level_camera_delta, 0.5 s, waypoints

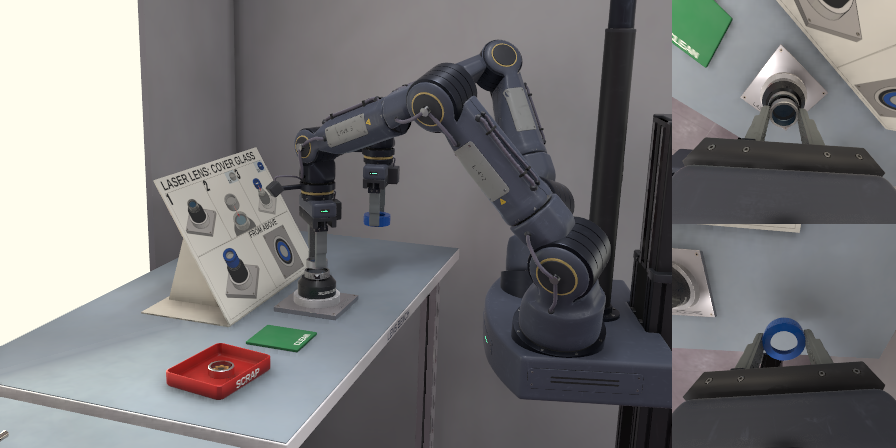R 94 434 1774, 0 100 0, 21 0 98, 56. L -32 470 1578, 0 100 0, -27 0 96, 41. Base. Camera 569, 0 25 97, 100 -1 0

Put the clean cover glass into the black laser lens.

R500500500500500500490 L501507499500500500495 B500500500
